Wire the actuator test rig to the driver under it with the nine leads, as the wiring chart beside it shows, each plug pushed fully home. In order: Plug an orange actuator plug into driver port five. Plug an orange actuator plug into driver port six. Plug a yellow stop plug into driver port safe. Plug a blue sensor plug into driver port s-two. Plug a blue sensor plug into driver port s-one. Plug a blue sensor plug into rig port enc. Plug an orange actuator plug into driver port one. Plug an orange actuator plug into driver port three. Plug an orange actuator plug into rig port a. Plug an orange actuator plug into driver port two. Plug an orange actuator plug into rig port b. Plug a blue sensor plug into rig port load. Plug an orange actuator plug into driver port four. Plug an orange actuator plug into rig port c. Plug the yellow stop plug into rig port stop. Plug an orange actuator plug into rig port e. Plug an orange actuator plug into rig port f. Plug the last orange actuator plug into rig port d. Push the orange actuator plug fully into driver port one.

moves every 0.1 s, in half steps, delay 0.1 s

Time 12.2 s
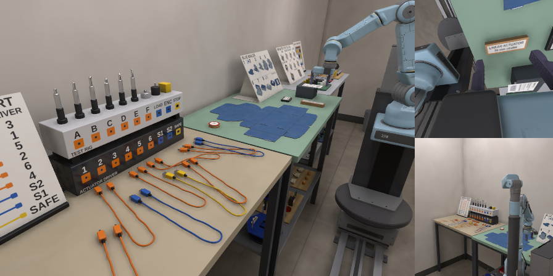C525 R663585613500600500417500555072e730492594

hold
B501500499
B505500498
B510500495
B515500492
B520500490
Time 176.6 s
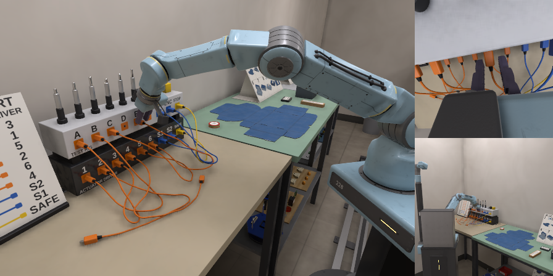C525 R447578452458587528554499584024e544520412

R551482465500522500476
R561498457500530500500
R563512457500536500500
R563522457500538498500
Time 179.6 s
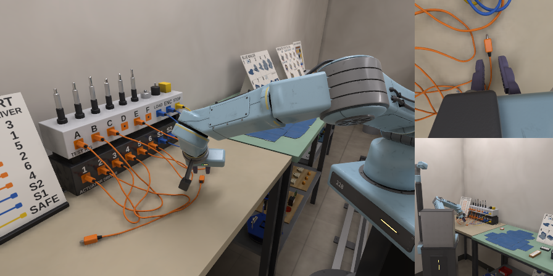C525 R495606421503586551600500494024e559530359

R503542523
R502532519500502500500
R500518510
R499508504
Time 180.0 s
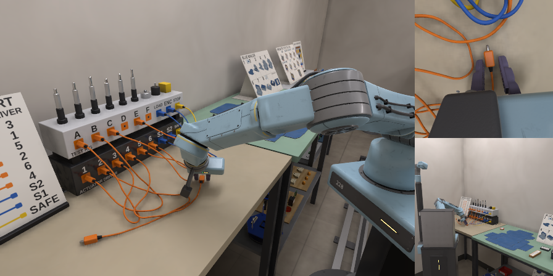C525 R496615426503586551600500493024e556535361

hold
R500500500500500500476
hold
hold
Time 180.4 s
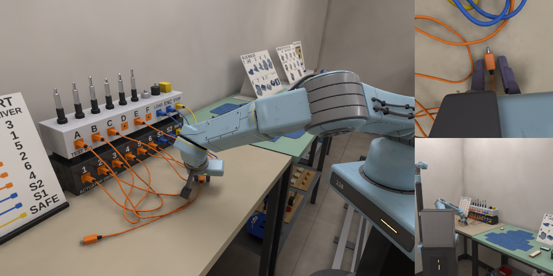C525 R495616427504586551600500493022e555536362

hold
hold
hold
R500496498
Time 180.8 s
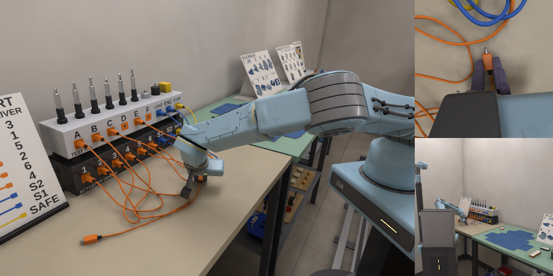C525 R495616427504586551600500493015e555536362

R499476487
R498454473
R497432458
R497416450
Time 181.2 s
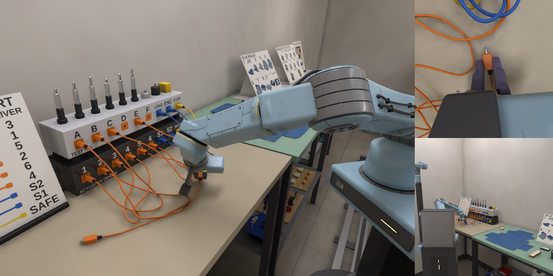C525 R495611424504586551600500493015e557533360

R498410448500500500500
R496410446
R496410446
R495414450
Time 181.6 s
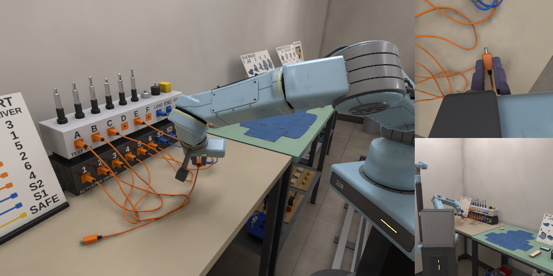C525 R495591412503586551600500493015e565523357

R497430458
R499450471
R497474485
hold
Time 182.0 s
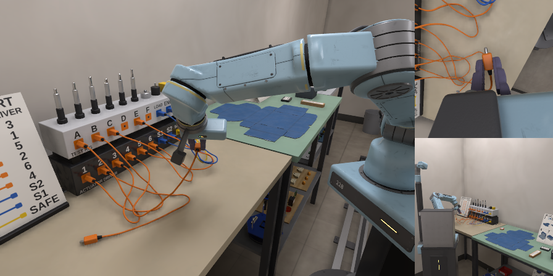C525 R494576403503586551600500493015e570516356

hold
hold
R492502517500490500500
R480502534500480500500
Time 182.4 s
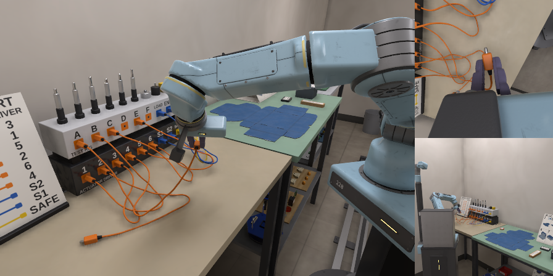C525 R494575403503586551600500493015e570516356

R471504553498472500500
R465504562498466500500e482488535
R462504567500464500500e478488540
R462506565500464500500
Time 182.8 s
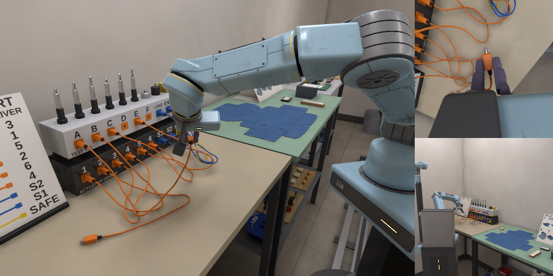C525 R488576413494587550599500513015e567514362

R462506565500464500500
R462504565500464502500
R462504565500464502500
R462504565500464500500
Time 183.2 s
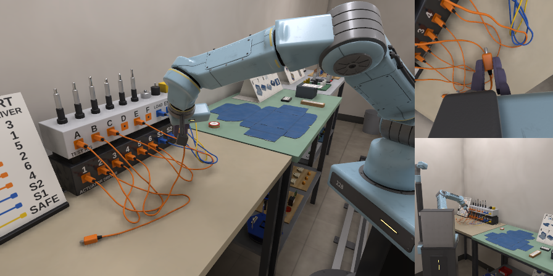C525 R480577428481586546592499539015e561510373

R460504565500462500500
R462504565500464500500
R465504564500464500500
R463504563498464500500
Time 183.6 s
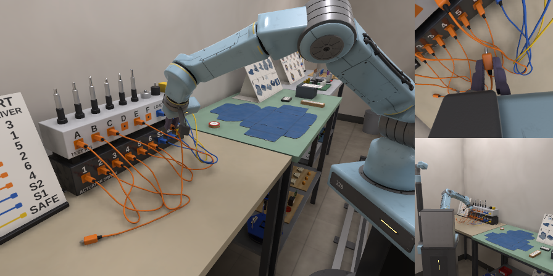C525 R472578440471587541580499560015e557506389

R460506567498464500500
R458506564500466502500
R460504550500478502500
R463502537500490500500
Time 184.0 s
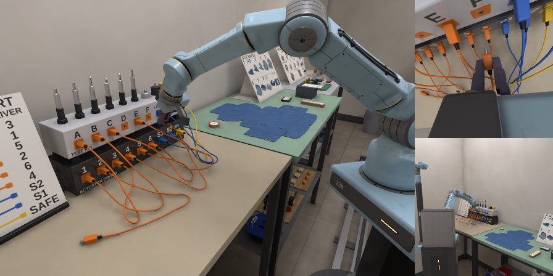C525 R463579456460587530559499581015e552506409

R477502517500496500500
hold
hold
hold
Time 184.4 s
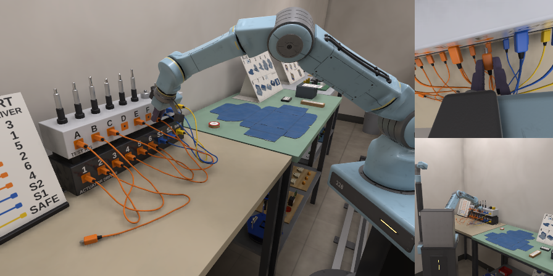C525 R458580461459587528555499584015e550510415

R493500504
R486498507
R486500509
R488500507
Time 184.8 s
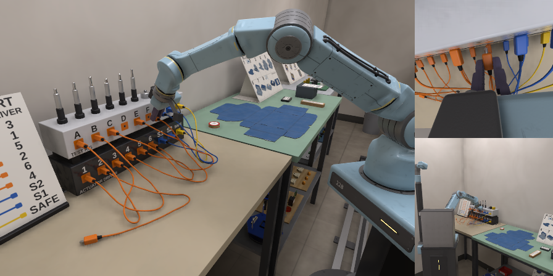C525 R456579462459587528555499584015e549512416

R488500509
R484500509
R484500509
R483500510
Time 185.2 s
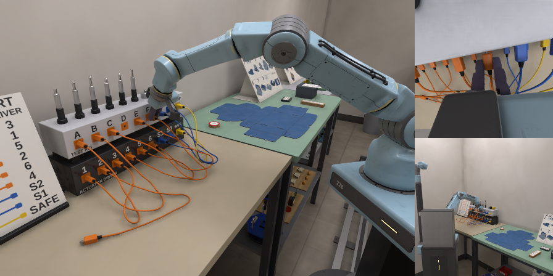C525 R454579463460587528555499583015e547515418

hold
R491500504
R496500501
R499500498
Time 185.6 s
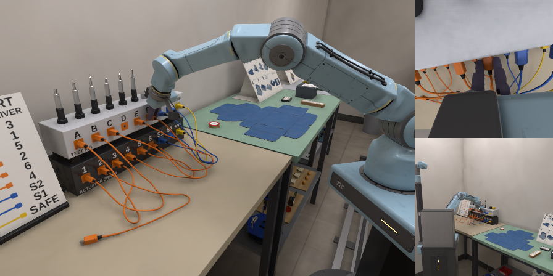C525 R453579464460587528555499583015e546516419

R501500496
hold
hold
R500500498500500500510
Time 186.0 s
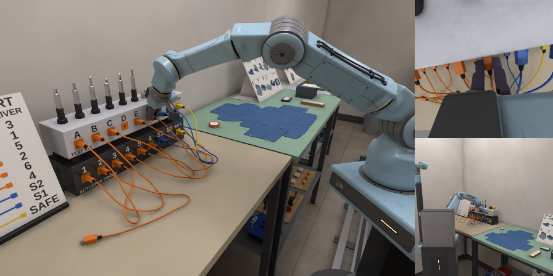C525 R453580464459587528555499584015e547515418

R500500498500500500509
hold
hold
R500498498
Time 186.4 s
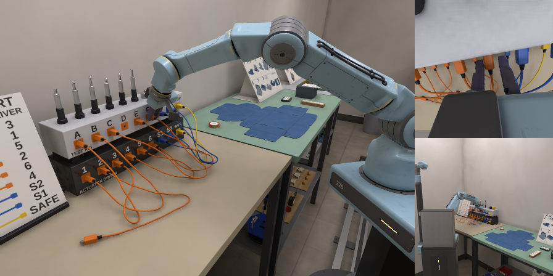C525 R453580463459587528555499584024e547515418

R506484491
R510472482
R511472460500494500500
R509484436500486498500
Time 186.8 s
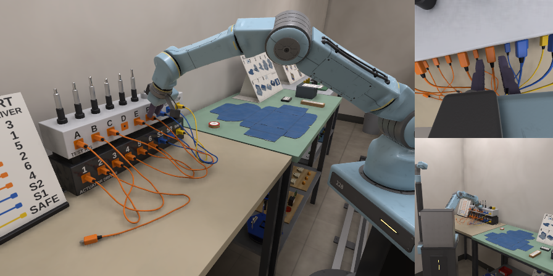C525 R455576460458587528554499584024e548512416

R501502416500478500500
R493518406500474500500
R490526401500474500500
R491526399500474500500
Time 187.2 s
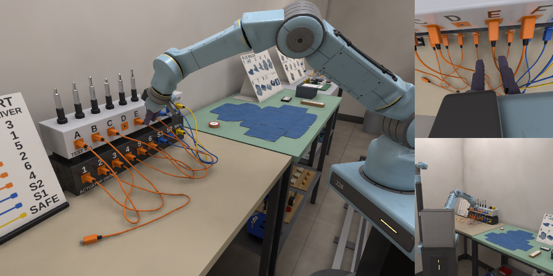C525 R455576444455587522542499591024e552507409

R492526402500474500500
R491528399500472500500
R491526399500472500500
R492524400500474500500
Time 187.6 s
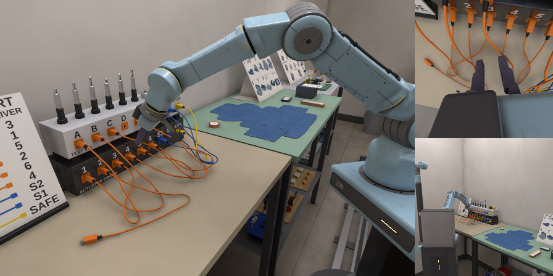C525 R453583419452587511520499598024e552508403

R492526400498472500500
R493528398498472500500
R492526404500474500500
R491526399500474502500
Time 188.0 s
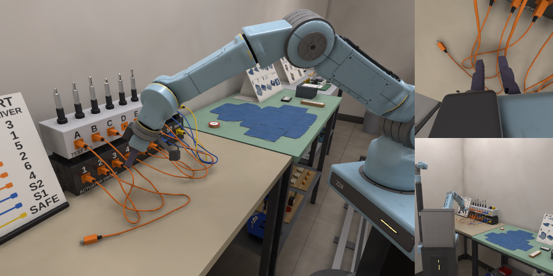C525 R451589398451587501499499600024e551511397

R492526400500474502500
R492526402500472500500
R490530401500472500500
R487534413498476500500
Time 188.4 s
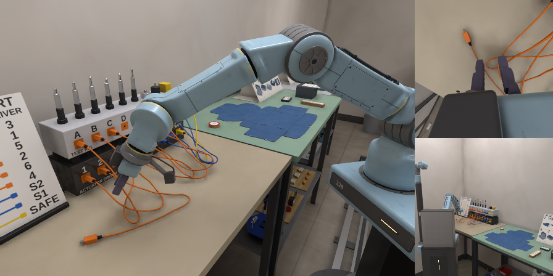C525 R449594375451587490478499598024e549518391

R485538441498486500500
R482538469500494500500
R488524489
hold
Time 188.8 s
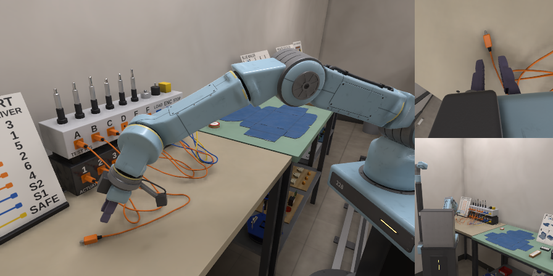C525 R446602365453587486470499595024e545529387

R500498500
hold
R498504501
R492516500500494500500
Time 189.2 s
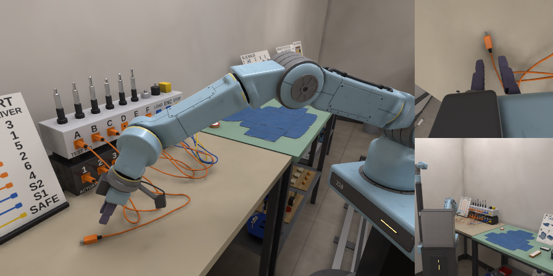C525 R445602364452587486470499595024e545530387

R486532497498488500500
R481546495498488500500
R479546495500490502500
R481542494500492502500
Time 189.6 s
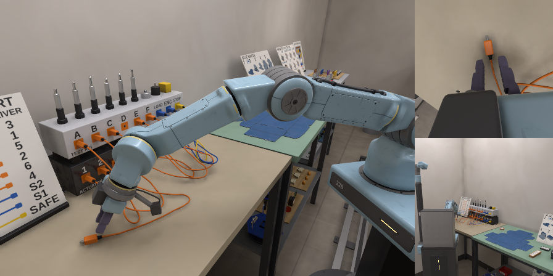C525 R442610364454587482463500593024e542538389

R485532494
R491518496
R496508499
R498502500
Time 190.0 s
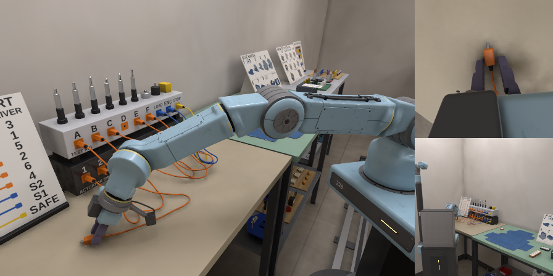C525 R439616362454586480460500592024e539548390

hold
hold
R500500500500500500476
hold
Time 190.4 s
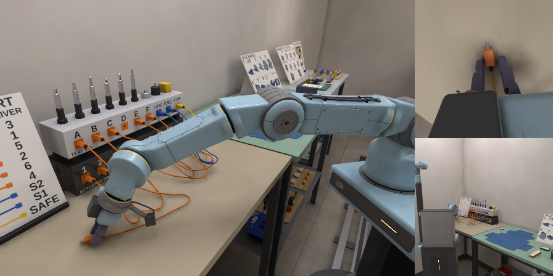C525 R439616362454586480460500592024e539549390

hold
hold
hold
hold
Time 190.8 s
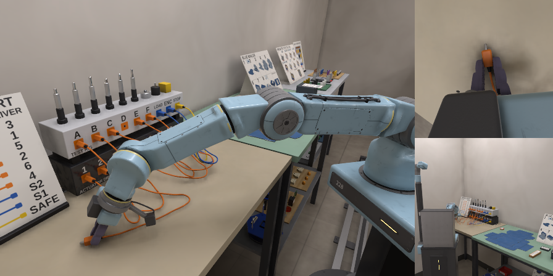C525 R439616362454586480460500592015e539549390

R502496500
R513476505
R524452514500502500500
R532430532500508500500e526398502
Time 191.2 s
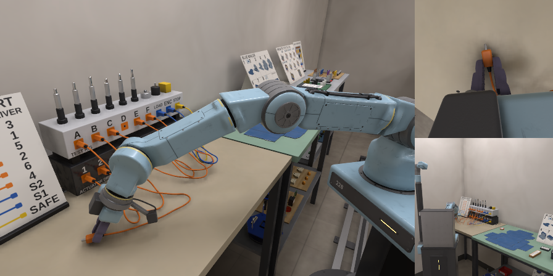C525 R441613363454586480460500592015e540545390

R533428551500516498500
R525436569500526498500
R514448583500532500500
R508456588500536500500
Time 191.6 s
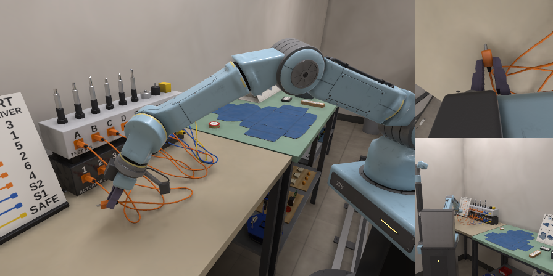C525 R447598376451586487475500597015e546524392

R508458588500538498500
R508458588502538499500
R508458590502538500500
R509458586500536500500
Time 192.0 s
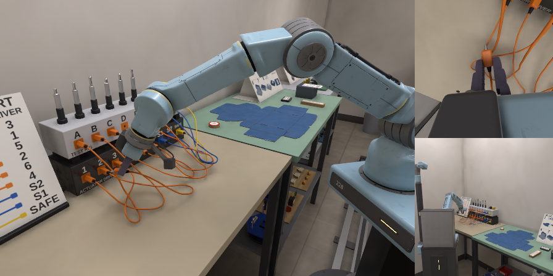C525 R449589395450587502503500600015e550515393

R508458588500538500500
R508460588500536500500
R508460588500536500500
R510458589500536500500
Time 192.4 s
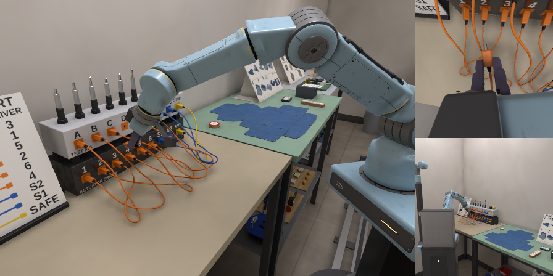C525 R451581412451586514527500596015e552511395

R507464584502536499500
R492496578502530499500
R474530566500520500500
R462534551
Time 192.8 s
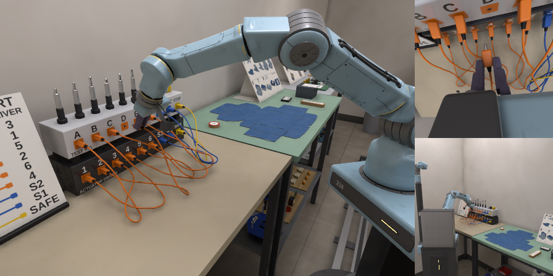C525 R451576432458586527553500585015e550512398

R462518532
R476508515
R490504506500500500500
hold
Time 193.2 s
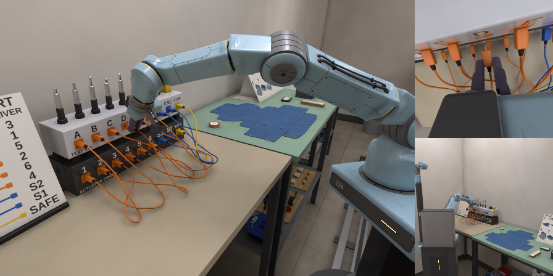C525 R444580439458586527554500584015e544522405

hold
hold
hold
hold
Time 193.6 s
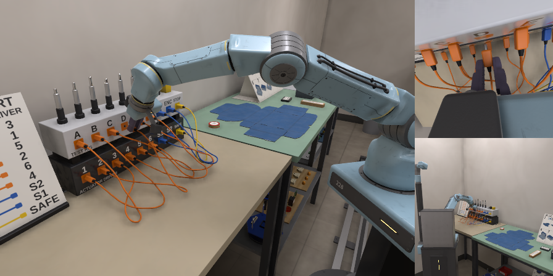C525 R444580439458586528555500584015e544523405

hold
R495498503
R490498508
R488500509502500500500
R488500507
R488498507
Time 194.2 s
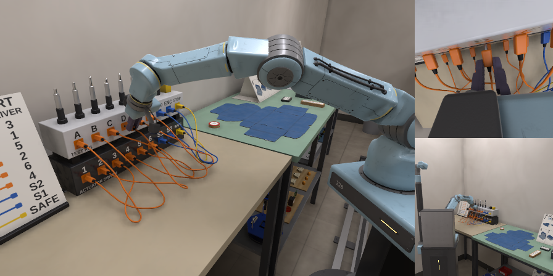C525 R442579440458586528555499584015e543525407

R486500509
R486500509
R483500510
hold
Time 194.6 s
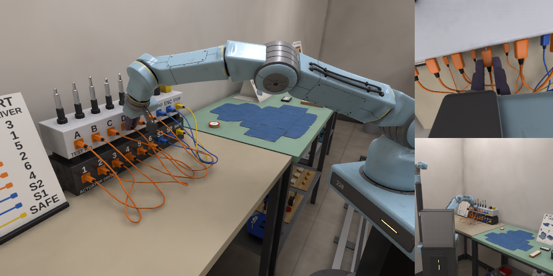C525 R441579441459587528555499583015e541529409

hold
R496500501
R500500498
R501500496
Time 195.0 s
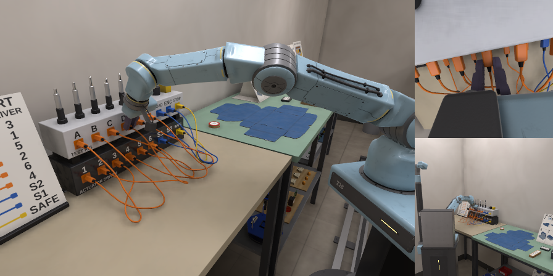C525 R440579441459587528555499584015e541529410

hold
hold
R500500498500500500510
R500500498498500500509
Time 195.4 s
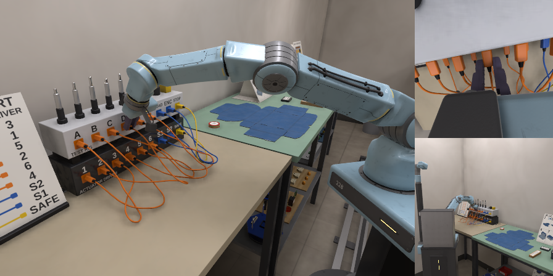C525 R440579441458586528555499584015e541528409

hold
R502500500500500500500
R505492497
R509476488
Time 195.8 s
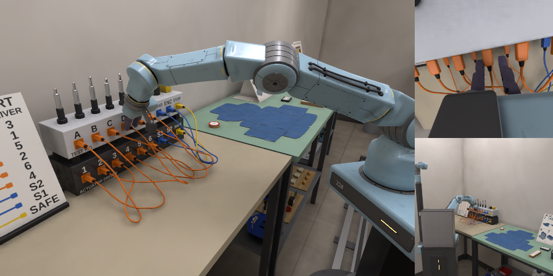C525 R440579441458586528555499584024e541528409

R523460481
R550448472
R572444465
R587448461
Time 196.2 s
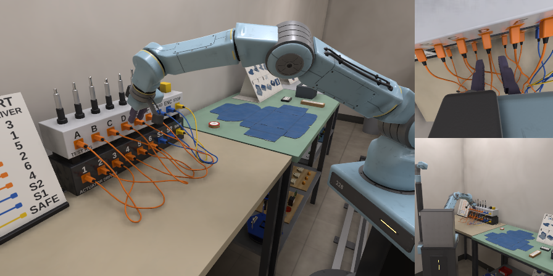C525 R448570436458586528555500584024e546518404

R593454460
R593456460
R595456461
R593456460e585432460
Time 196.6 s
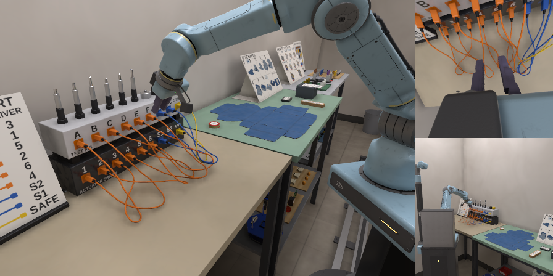C525 R468560427457586528554500584024e564496394

R584460464
R564470472
R539482484
R516492493
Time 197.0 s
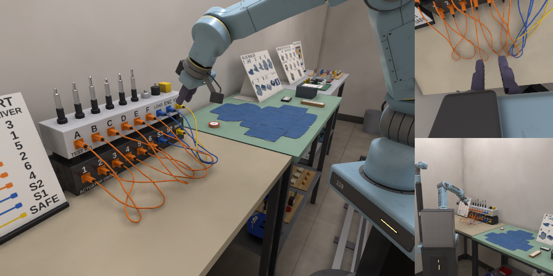C525 R485552421457586528554500584024e580483387

hold
hold
R485516492498502508500
R471532483494504517500
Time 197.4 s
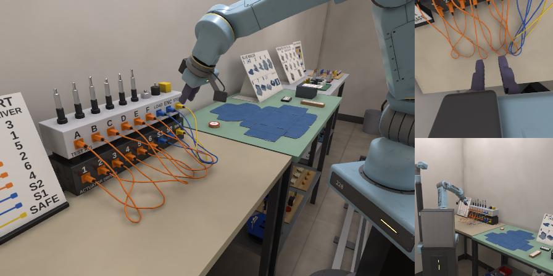C525 R485552420457586528555501584024e583482387

R456546476492504525500
R447550473489506530500
R444556468488506532500
R444558468488506534500
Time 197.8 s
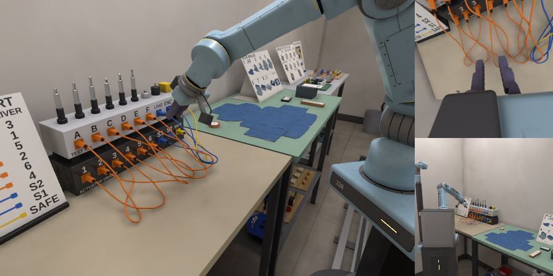C525 R477561415445580524556514581024e577487385

R444558468488506534500
R443556470488506534500
R443558470488506534500
R441556470488506534500
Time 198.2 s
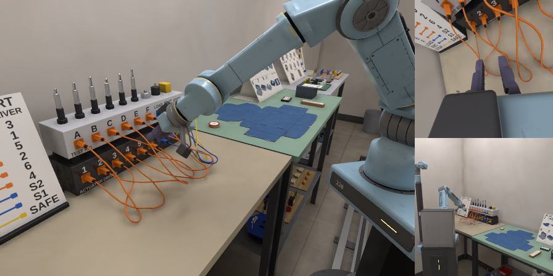C525 R463575408425563521553538576024e568495383

R436558475489506530500
R430558484490504524500
R425552495494502517500
R425546505497502512500
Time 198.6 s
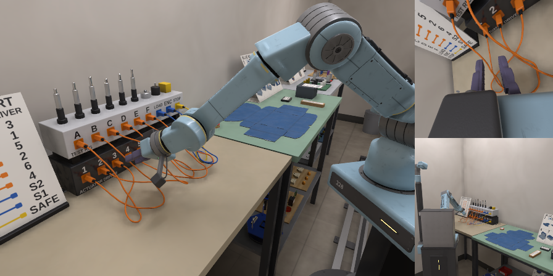C525 R449587403415549519547553570024e556509384

R427544512
R429540514500500502500
R439530515
R453524510
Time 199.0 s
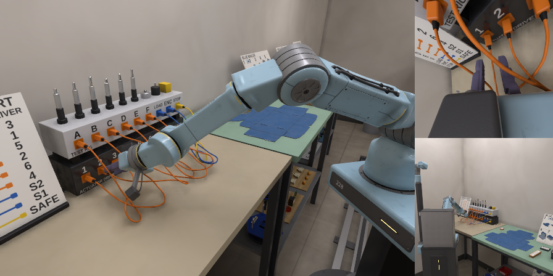C525 R433597406413546520546555570024e546528385

R474514504
hold
R500498500
hold
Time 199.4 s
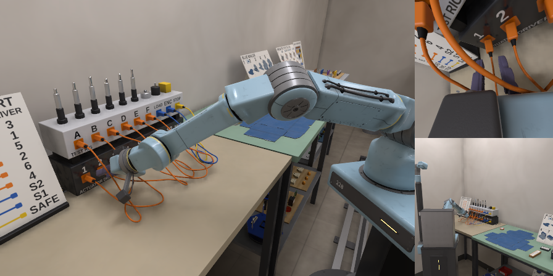C525 R428599407413546520545556570024e543536386

R498500500
hold
hold
hold
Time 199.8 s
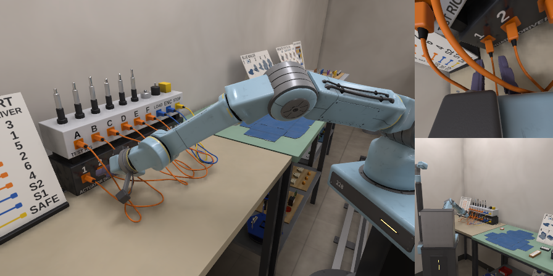C525 R428599407413546520545555570024e543536386

hold
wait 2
R485508505
R472518508
R465522510
